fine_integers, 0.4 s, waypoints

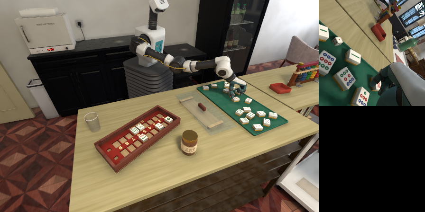R 771 -17 48, 25 -7 -97, 58 81 9, 28, tips 15 17 125, 16 76 126, 6 43 74, -10 40 66, -22 39 59. Base. Camera 952 -983 611, -53 61 -60, 77 64 -3
77149,-1659,4789,8933,27387,177,2769,1478,1720,12460,1553,7648,12567,618,4329,7450,-991,3998,6573,-2163,3888,5942,0,0,0

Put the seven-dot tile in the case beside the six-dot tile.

77215,-1620,2865,8929,27374,186,3046,1478,1520,12460,1453,7848,12567,619,4331,7461,-996,3990,6573,-2138,3885,5940,5,11,1
